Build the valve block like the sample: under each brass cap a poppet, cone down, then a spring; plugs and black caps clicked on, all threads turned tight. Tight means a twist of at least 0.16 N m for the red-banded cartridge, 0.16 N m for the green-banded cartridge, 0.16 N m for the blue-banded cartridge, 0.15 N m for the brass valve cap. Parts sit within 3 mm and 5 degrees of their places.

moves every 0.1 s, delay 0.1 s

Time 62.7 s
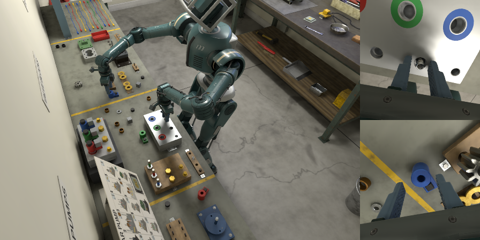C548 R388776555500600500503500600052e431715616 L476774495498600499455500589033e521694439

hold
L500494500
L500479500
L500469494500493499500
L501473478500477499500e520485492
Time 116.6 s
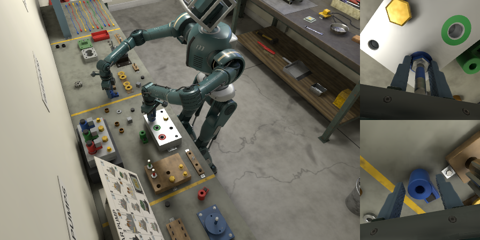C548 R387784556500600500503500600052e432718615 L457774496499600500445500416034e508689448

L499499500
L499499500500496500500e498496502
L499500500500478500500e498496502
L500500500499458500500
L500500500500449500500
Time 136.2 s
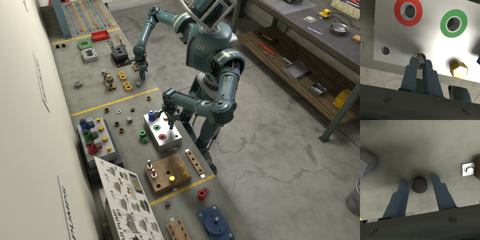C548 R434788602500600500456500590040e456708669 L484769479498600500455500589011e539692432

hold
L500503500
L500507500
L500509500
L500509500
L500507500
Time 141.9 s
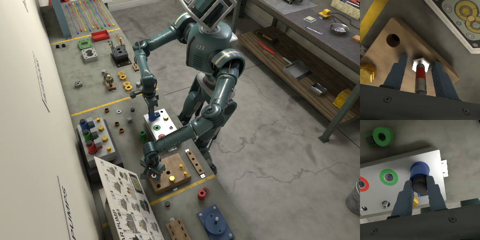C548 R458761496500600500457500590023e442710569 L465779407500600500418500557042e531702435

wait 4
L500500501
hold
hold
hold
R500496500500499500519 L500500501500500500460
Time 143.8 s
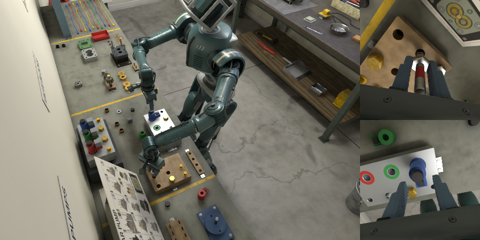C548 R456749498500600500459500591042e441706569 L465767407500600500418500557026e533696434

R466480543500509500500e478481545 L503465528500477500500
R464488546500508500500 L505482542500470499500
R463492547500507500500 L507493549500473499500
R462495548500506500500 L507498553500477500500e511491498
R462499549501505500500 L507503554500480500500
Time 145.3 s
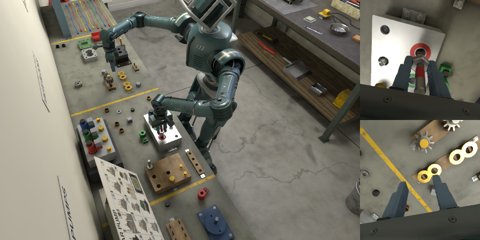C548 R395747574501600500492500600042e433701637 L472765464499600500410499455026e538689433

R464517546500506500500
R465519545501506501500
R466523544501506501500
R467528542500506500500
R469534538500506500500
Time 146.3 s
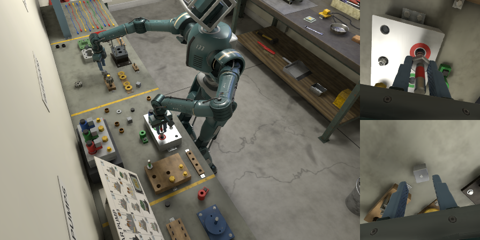C548 R365777613501600500515500599042e435710637 L472765464499600499410499456026e538689433

hold
hold
hold
hold
L500501500499501500500
L500504499
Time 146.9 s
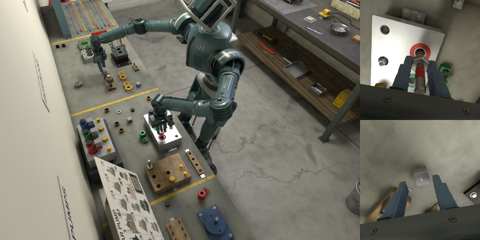C548 R365779613500600500515500599042e435712637 L472765464499600499410499456026e538689433

L500506499500501501500
L500507499
L501510500
L500512500
L499511500
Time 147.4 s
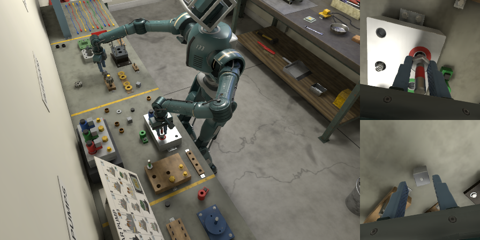C548 R365779613500600500515500599042e435712637 L472769464498600499410498457026e538690433

L500508500
L500505500
L500503500500504500500
L500501500500523500500
L500500500499544500500e500498500
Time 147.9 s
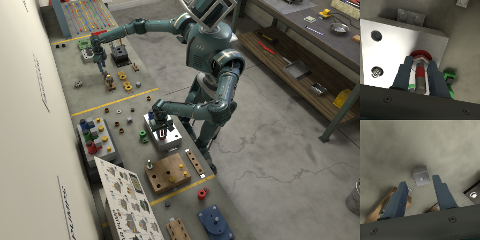C548 R365779613500600500515500599042e435712637 L472773464498600499407498463026e537692433

L500500500499553500500
L500500500499555500500e498498501
L500500500499555500500
L500500500499555500500
L500500500499556499500e497498501
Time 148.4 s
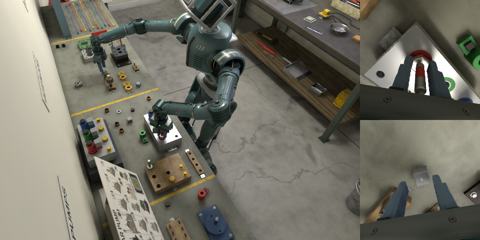C548 R365779613500600500515500599042e435712637 L472773464498600500419499558026e537692433

L501500500499556500500
L501500499499555500500
L501500499499555500500e498498501
L500500499499556500500
L500500499498556500500
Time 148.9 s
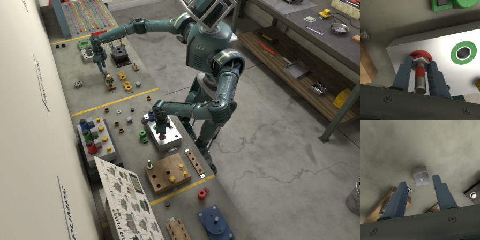C548 R365779613500600500515500599042e435711637 L472773464498600500510500600026e537691433

L500500499498555500500e500498500
L500500499499555500500
L500500499499556500500
L500500499498555500500e500498500
L500500499498555500500
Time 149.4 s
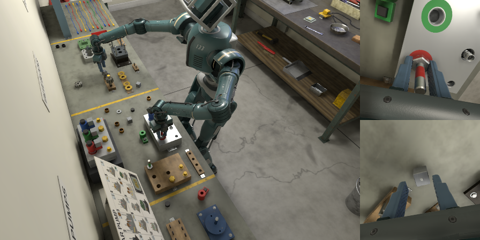C548 R365779613500600500515500599042e435711637 L472773463499600500591501542026e537692433

L500500499499556500500e500497500
L500500499499556500500
L500500499499555500500
L500500499499555500500e498498501
L499500499499555500500
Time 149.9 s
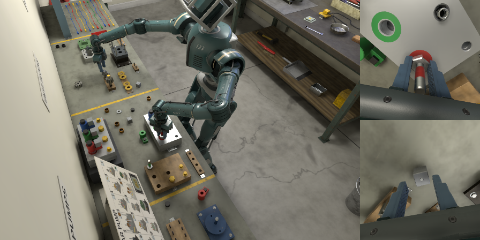C548 R365779613500600500515500599042e435711637 L472773463499600500582501442026e536691433

L499500499499555500500
L499500499499556500500e500497500
L499500499499556500500
L499500499499551500500
L499500499499532500500
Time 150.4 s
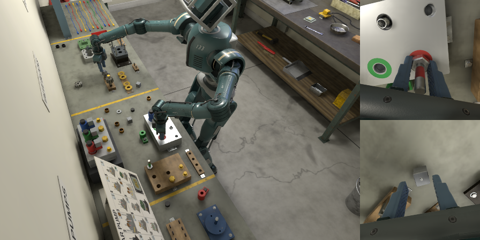C548 R365779613500600500515500599042e435712637 L472773464499600500492500400026e536690433

hold
hold
L499499499499500501500
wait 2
L499500499499500500512
hold
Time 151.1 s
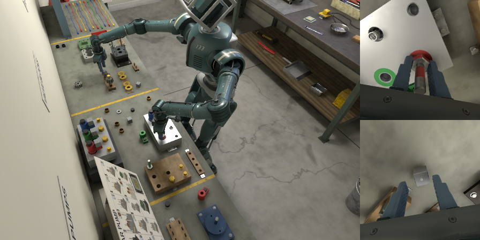C548 R365779613500600500515500599042e435712637 L472773464499600500473499404026e536691433

hold
hold
L500500500500496501500
L500500500500476501500e501497500
L501500501500454500500
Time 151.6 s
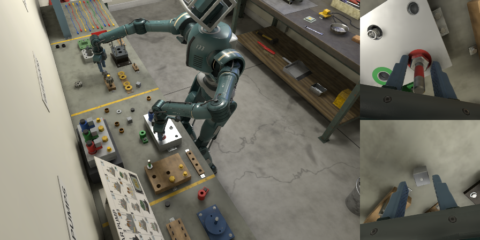C548 R365779613500600500515500599042e435712637 L472773463498600499480499402038e536691433

L500500501500444500500
L500500500500442500500e499500500
L500500499500442500500
L500500500500442501500
L500501500500442501500e500501500
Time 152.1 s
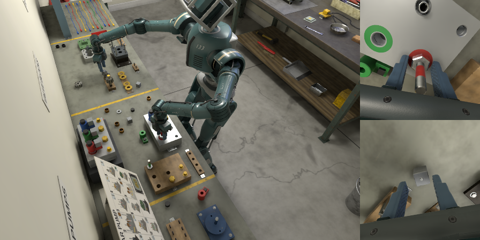C548 R365779613500600500515500599042e435711637 L472773463499600499575500434038e536690433

L501500501501442500500
L500500501501443500500e500499500
L500500500500442500500
L500499500500442500500
L500500500500443500500e500499500
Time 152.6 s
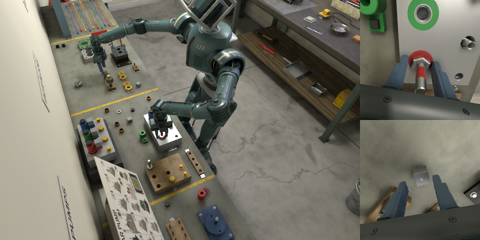C548 R365779613500600500515500599042e435711637 L472773463499600499593501536038e536691433

L500500500500443500500
L500500500500442501500
L501501500500442500500e500501500
L501500500500442500500
L499499500500442500500e500499500
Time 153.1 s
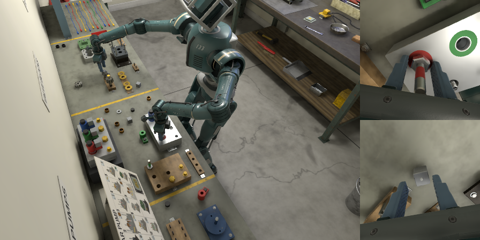C548 R365778613500600500515500599042e435711637 L472773463499600499512501599038e536691433

L500500500500442500500
L500500500500442500500e500499500
L500500500500443501500
L500500500500443501500
L501500500501442500500e500501500
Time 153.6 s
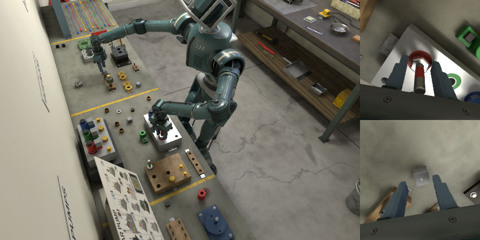C548 R365779613500600500515500599042e435712637 L472773463499600499417499556038e536691433

L501500500501442500500
L500500500500446500500
L500501500500466500500
hold
hold
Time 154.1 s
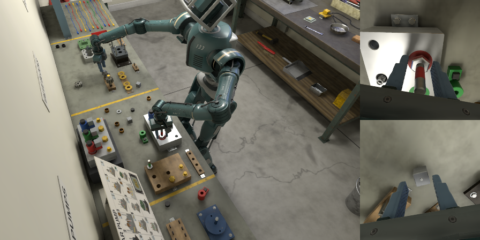C548 R365779613500600500515500599042e435711637 L472773463499600500403499475038e537692433

hold
L500500500500500500462
hold
hold
hold
hold
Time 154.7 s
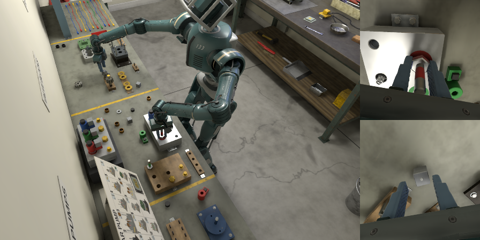C548 R365779613500600500515500599042e435711637 L472773463499600500403499475026e537692433

hold
L500499500500513500500e498497501
L500499501500536499500
L500499501500552499500e497498501
L500499500500557500500
L500499500500558500500e498499501
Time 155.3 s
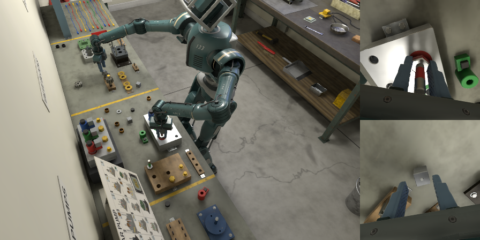C548 R365779613500600500515500599042e435711637 L472773463499600500402499521026e536692433

L500499500500558499500
L500499500500558500500e498499501
L501499500500558500500
L501499500500558500500
L501499500500558500500e498499501
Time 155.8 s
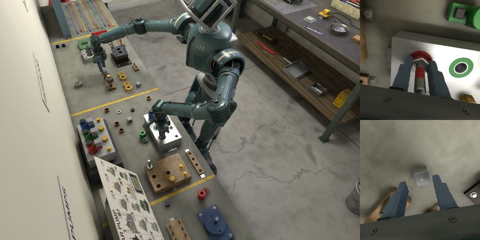C548 R365779613500600500515500599042e435711637 L472773464499600500474500596026e536692433

L501499500500558500500
L501499500500558500500e498497501
L501499500500558500500
L500499500500558500500
L500499500500558500500
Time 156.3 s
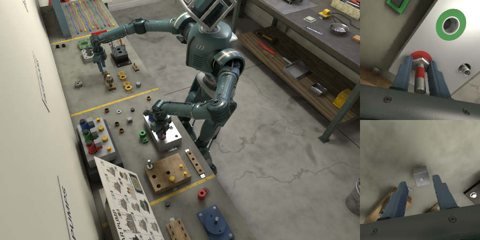C548 R365779613500600500515500599042e435711637 L472773464499600500574501568026e536691433

L500499500500558500500e498498501
L500499500500558500500
L500499500500558499500
L500499500500558499500e500497500
L500499500500558499500
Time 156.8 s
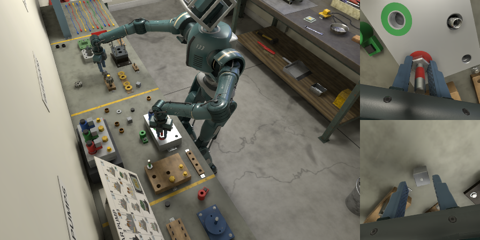C548 R365779613500600500515500599042e435711637 L472774464499600499594501466026e536691433

L500499500500558499500
L500499500500558499500e500498500
L500499500500558499500
L500499500500558499500
L500499500500544499500e499499500
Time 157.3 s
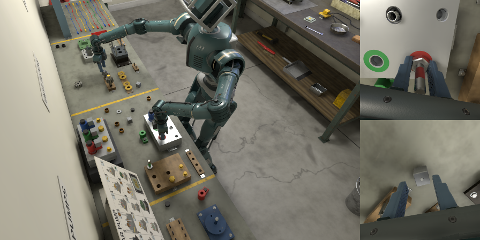C548 R365779613500600500515500599042e435712637 L472774464499600499513500401026e536691433

L500499500500521499500
hold
hold
hold
L500499500500500500512
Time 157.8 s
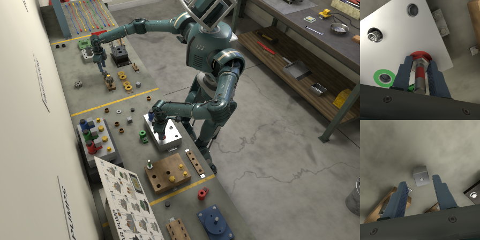C548 R365779613500600500515500599042e435711637 L472774464499600500473499404026e536691433

hold
hold
L500500500500500499500
L500500500500487499500
L500500500500464500500e498499501
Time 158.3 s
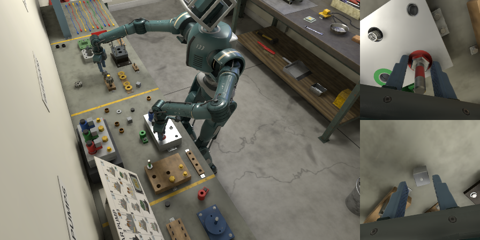C548 R365779613500600500515500599042e435711637 L472773463499600500475499403038e536691433

L501500500500448500500
L501500501500443500500
L500501500500442500500e500500500
L500500500500442500500
L500500500499442500500
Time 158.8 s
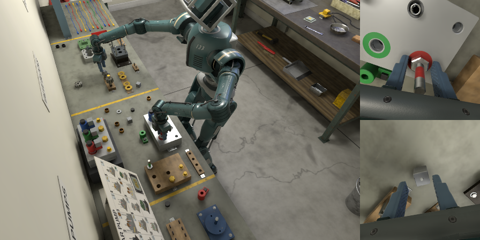C548 R365779613500600500515500599042e435711637 L472773464499600500567501426038e536691433

L500500500499442500500e500498500
L500500500500442500500
L500500500500443500500
L500500500500443500500e500500500
L500500500500442500500
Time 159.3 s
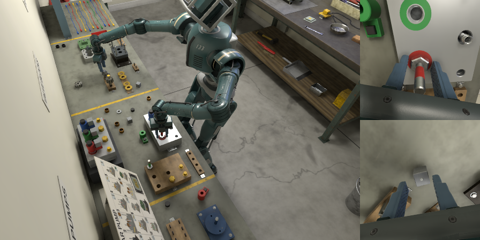C548 R365779613500600500515500599042e435711637 L472773464499600500597501524038e536691433

L500500500500442500500
L500500500500442500500e498500501
L500500500500442500500
L500500500500442500500
L500500500500443499500e499501500
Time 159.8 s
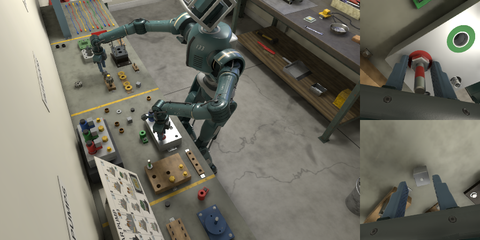C548 R365779613500600500515500599042e435712637 L472773464499600500523500597038e536691433

L500500500500443499500
L500500500500442500500e501497500
L500500500499442500500
L500499501499442500500
L500500501500442500500
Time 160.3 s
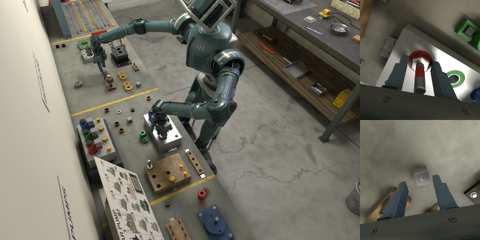C548 R365779613500600500515500599042e435712637 L472773464500600500424500565038e536691433

L500501500500442500500e500498500
L500501499500442500500
L500500500500456500500
L501500500500479500500
hold
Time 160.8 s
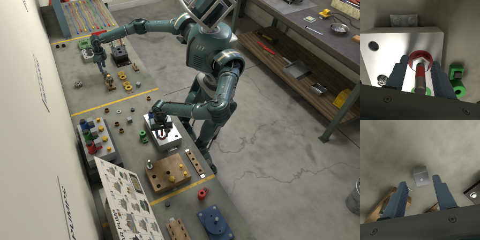C548 R365779613500600500515500599042e435712637 L472773464499600500403499477038e536692433

L500500500500499500500
hold
hold
L500500500500501500462
hold
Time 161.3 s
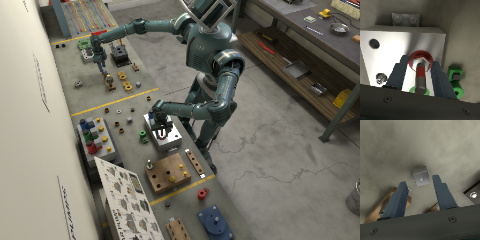C548 R365779613500600500515500599042e435712637 L472773464499600500403499475038e536692433

hold
hold
hold
hold
L500500500500513500500
L500500500500536500500
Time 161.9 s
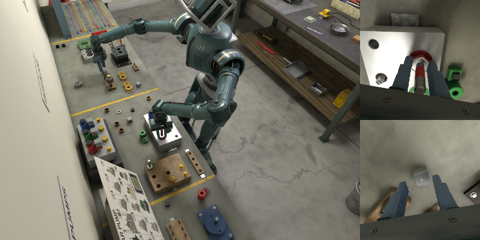C548 R365779613500600500515500599042e435712637 L472773464499600500403499476026e536692433

L500500499500552500500e500497500
L500500499500557500500
L500500499500558500500
L500500499500558500500e500500500
L500500499500557500500
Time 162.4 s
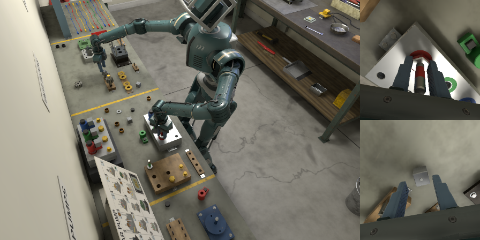C548 R365779613500600500515500599042e435712637 L472773464499600500421500561026e536692433

L499500499500557500500e500497500
L499500500501558500500
L499500500501558500500
L499500500501558500500e500499500
L499500500501558500500
